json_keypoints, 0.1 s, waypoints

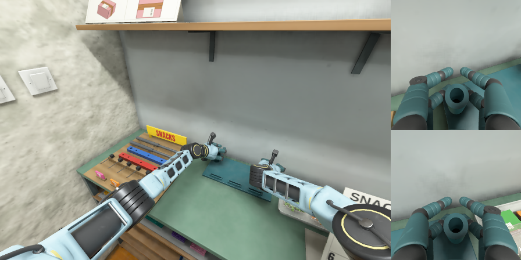R 748 -119 58, 81 -33 -48, -38 -93 0, 13, tips 19 -15 131, 19 14 131, -19 14 131, -19 -15 131. L 780 128 61, 78 -41 -47, -47 -88 0, 11, tips 19 15 129, 19 -12 129, -19 -12 129, -19 14 130. Base. Head 20 32. Camera 140 31 585, 80 29 -53, 34 -94 0
{"right": {"points": [650.2, -79.0, 115.3, 753.8, -103.6, 57.6, 741.5, -133.9, 57.6], "thumb": [18.6, -14.7, 131.0], "index": [18.6, 14.2, 131.1], "middle": [-18.6, 14.4, 131.0], "ring": [-18.6, -15.3, 131.1]}, "left": {"points": [686.5, 177.9, 117.2, 773.2, 114.5, 61.5, 787.6, 141.9, 61.4], "thumb": [18.6, 14.9, 129.4], "index": [18.6, -12.3, 128.6], "middle": [-18.6, -12.4, 129.4], "ring": [-18.6, 14.1, 129.5]}, "base": [0.0, 0.0, 0.000], "head": [0.348, 0.558]}

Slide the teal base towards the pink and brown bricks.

{"right": {"points": [650.3, -78.4, 113.7, 754.4, -103.0, 56.8, 741.7, -133.8, 56.6], "thumb": [18.6, -14.9, 131.3], "index": [18.6, 14.9, 131.3], "middle": [-18.6, 14.9, 131.1], "ring": [-18.6, -15.8, 131.0]}, "left": {"points": [686.8, 178.1, 116.4, 776.3, 120.0, 60.5, 785.6, 137.7, 60.6], "thumb": [18.6, 5.6, 125.8], "index": [18.6, 0.1, 123.0], "middle": [-18.6, 1.2, 122.9], "ring": [-18.6, -1.1, 123.0]}, "base": [0.1, 0.3, 0.000], "head": [0.346, 0.559]}
